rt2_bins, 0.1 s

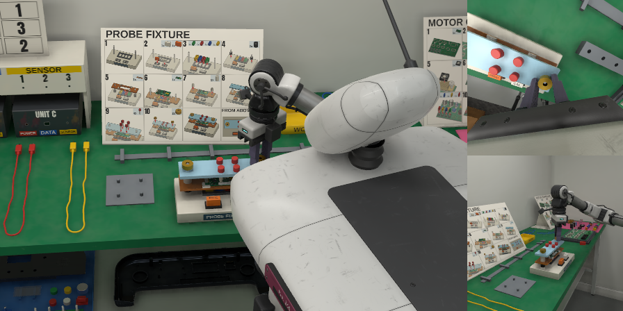R 681 -64 113, 2 0 -100, 36 -93 0, 26. Camera -642 568 1205, 74 -32 -60, -37 -93 3

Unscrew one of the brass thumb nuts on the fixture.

0 128 128 128 128 128 158 200
